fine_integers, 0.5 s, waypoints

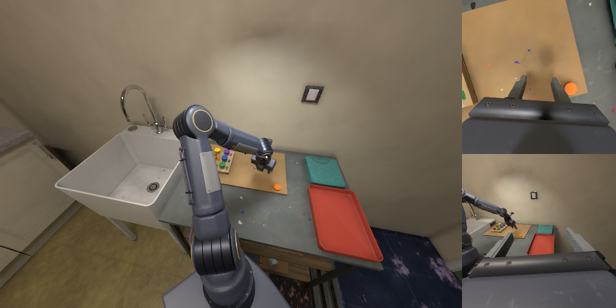R 335 -287 1225, 57 81 -10, 82 -57 5, 110. L 471 426 889, 35 16 -92, 40 -92 -1, 51. Base. Head 56 43. Camera 18 69 1506, 41 61 -68, 83 -56 0
33486,-28730,122489,-17317,-9517,-15998,11000,47051,42561,88939,-29361,-6148,-5780,5121,0,0,0,9740,7458

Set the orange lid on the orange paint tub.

33515,-28757,122484,-17305,-9526,-16010,11000,49329,32875,88615,-29996,-4429,-5841,5121,1,1,2,9734,7457
